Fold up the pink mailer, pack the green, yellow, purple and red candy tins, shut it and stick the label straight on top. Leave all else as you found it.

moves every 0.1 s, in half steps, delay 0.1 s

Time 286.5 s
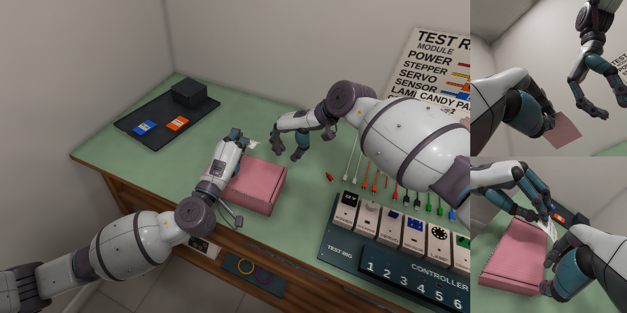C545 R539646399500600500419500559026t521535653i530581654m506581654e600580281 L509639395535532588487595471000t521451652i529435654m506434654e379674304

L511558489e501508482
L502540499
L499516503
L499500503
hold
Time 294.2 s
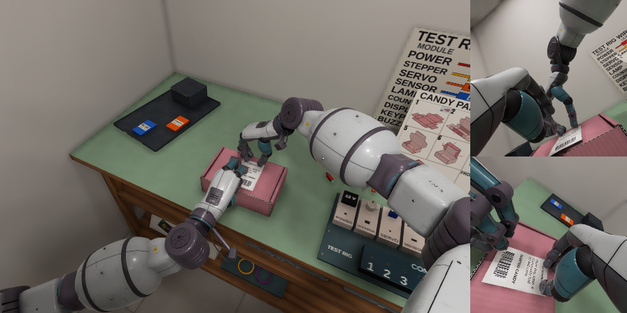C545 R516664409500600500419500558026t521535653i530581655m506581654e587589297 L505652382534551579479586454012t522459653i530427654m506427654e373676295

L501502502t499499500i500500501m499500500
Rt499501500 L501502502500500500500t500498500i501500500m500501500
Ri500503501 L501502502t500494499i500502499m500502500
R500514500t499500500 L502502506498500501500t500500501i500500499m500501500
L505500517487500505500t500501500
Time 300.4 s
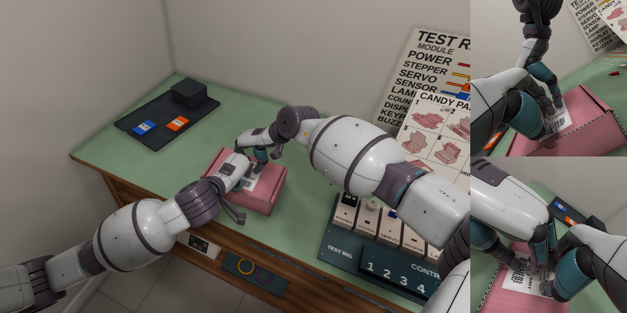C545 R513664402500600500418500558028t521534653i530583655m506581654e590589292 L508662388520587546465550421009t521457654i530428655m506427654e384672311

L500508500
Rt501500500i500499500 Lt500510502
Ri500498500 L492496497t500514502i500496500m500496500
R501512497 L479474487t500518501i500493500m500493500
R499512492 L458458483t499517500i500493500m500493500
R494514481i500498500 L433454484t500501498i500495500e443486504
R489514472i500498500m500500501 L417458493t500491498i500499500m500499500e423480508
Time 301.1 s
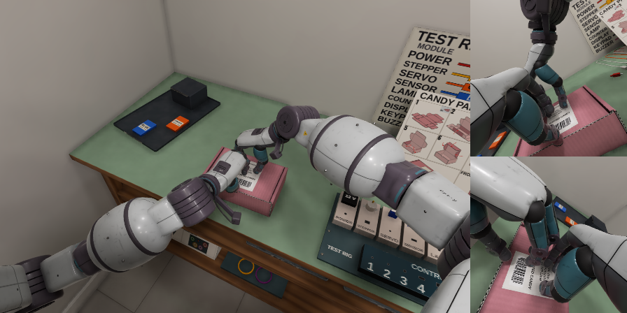C545 R513664401500600500418499558027t521534653i530582655m506581654e591589292 L501656385520587546465550421034t521475655i530421654m506421654e377671311

R488514470 L411462504500502500500t501492499i500497500m500497500e413474510
R489514472 L408468518498504501500t500499499i500494500m500494500e406466513
R489514474m500501501 L410476533498506501500t500505500i500492500m500492500e400454515
R489514472m500502501 L413482540498508501500
R489514472 L412482543498508501500
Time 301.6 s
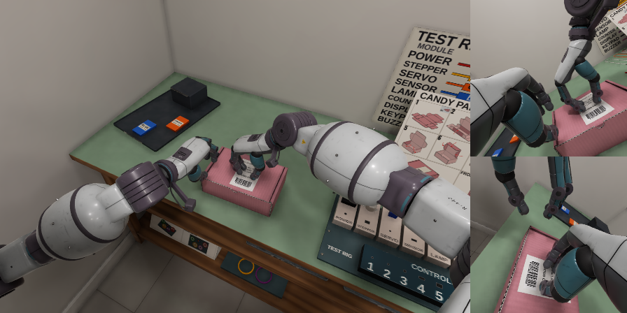C545 R510664394500600501419499558025t522535653i530580655m506580654e594588288 L477646389522587545462550422036t521470653i530414654m505414654e351660314

R489512472i500501500 L413482540498508501500
R488514470i500502500 L418482538498508501500e401428506
R493514477m501503501 L440486529498506501500e427442506
R497512486t500500501 L471494514e467472503
L495502504
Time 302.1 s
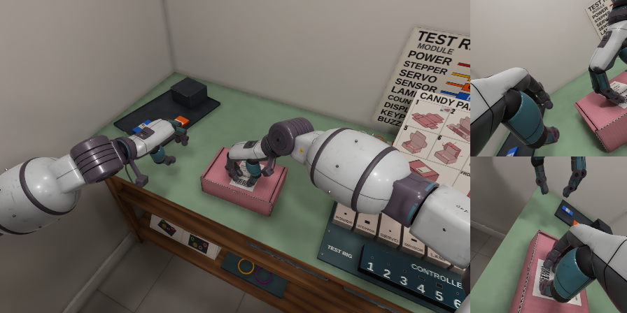C545 R507664388500600501419500558026t521535653i530581654m506581654e595588286 L457642398524588542456548424040t521472653i530412654m505412654e330645315

hold
Rt501499500m500502501
Rt501498500
hold
R502498495t501494500i500503500m499505501 L500502500t500503500i500497500m500497500
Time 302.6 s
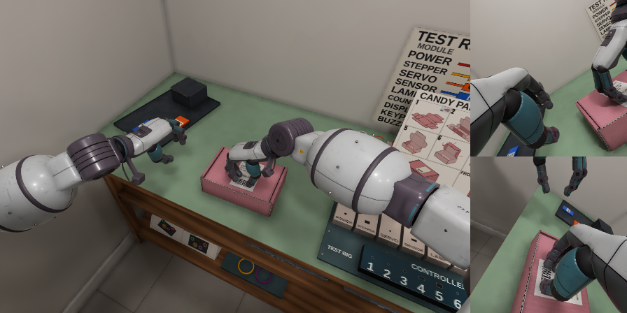C545 R507664388500600501418500558025t521536653i530581654m506582654e595587286 L457642398524588542456548424040t521472653i530412654m505412654e330646315

R511472489t501490500i500508500m499509501 L499502498t500507500i500493500m500493500
R525446483t500489500i500510500m499512500 L498498496t500510500i500490500m500490500
R541438473t500491500i500509500m500508499 L497496493
R552446459501504502500t500501500i500500501m500499499e537468444 L497500493
R560454456503508503500t500499500i500501500m500499500e541470431 L498500494
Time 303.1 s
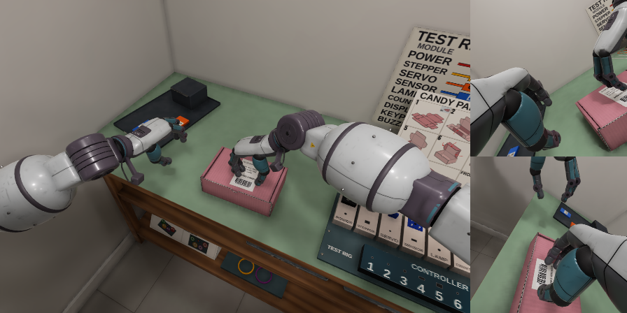C545 R514653383500600501419500558049t522524653i530592654m505594655e602581277 L456642397524588542456548424059t521481653i530402654m505402654e330645314

R565462452503510503500t500497500i500503500m500502500 L500498496
R568470449504514505500t500492500i500508500m500507500 L500500496
R569474448507518506500 L498500494
R569474446509520505500t500496500i500504500 L498500494
R565474447509518505500 L498498496
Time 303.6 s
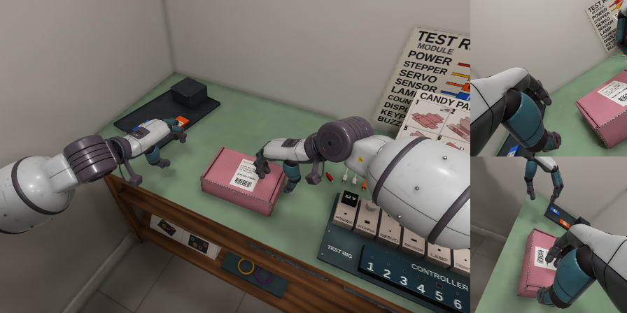C545 R532644370497600507427493568058t522519653i530598655m505597654e613577251 L456641396524588542456548424060t521482653i530402654m505402654e329645314

R562478451507516506500e520482407
R547484466503512503500
R522492485501506502500
L498504501
hold
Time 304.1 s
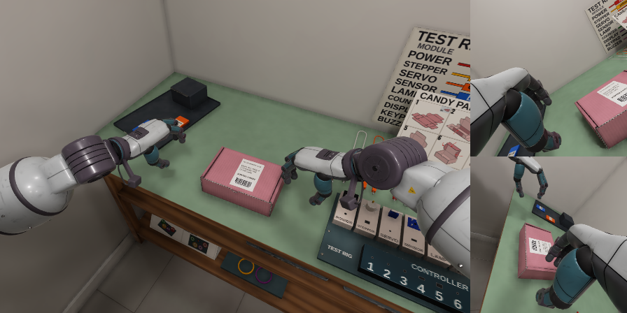C545 R543639361494599512436487575060t521518653i530598655m505598654e616574236 L456641395524588542456548424060t521482653i530402654m505402654e329645314

hold
hold
hold
L501500497
hold
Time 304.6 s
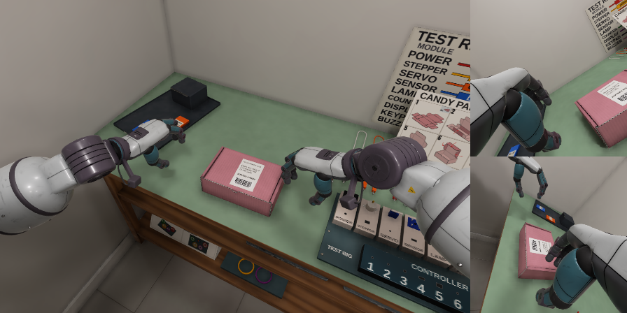C545 R543639361494599512435487575060t521518653i530598655m505598654e616574236 L456641395524588542456548424060t521482653i530402654m505402654e329645314

L499500498
hold
hold
hold
hold
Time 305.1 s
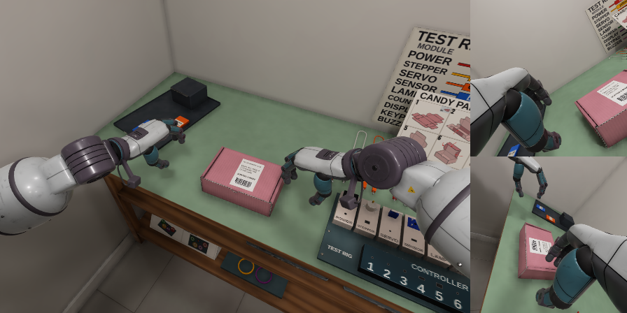C545 R543639361494599512435487575060t521518653i530598655m505598654e616574236 L456641395524588542456548424060t521482653i530402654m505402654e329645314

hold
hold
hold
hold
hold
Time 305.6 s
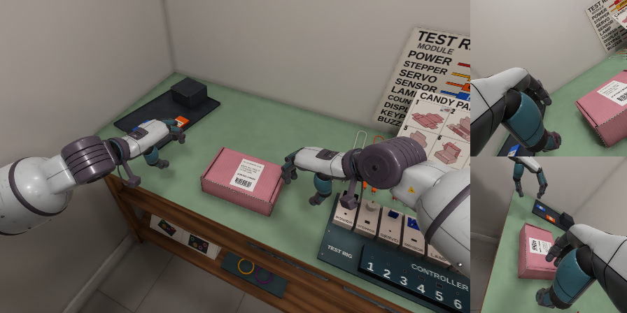C545 R543639361494599512435487575060t521518653i530598655m505598654e616574236 L456641395524588542456548424060t521482653i530402654m505402654e329645314

done
